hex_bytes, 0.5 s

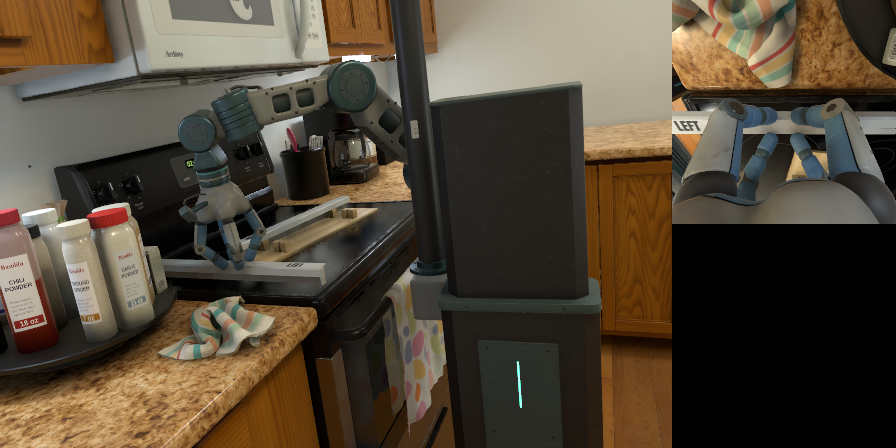R -245 300 1037, 4 99 10, -33 -8 94, 32, tips 0 -25 155, 25 0 155, 0 26 156, -26 0 156. Base. Camera 1297, -3 24 97, 99 14 0

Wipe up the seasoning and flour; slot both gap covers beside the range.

8207E3852800800800E45800800800800800800800800800800800800800800800
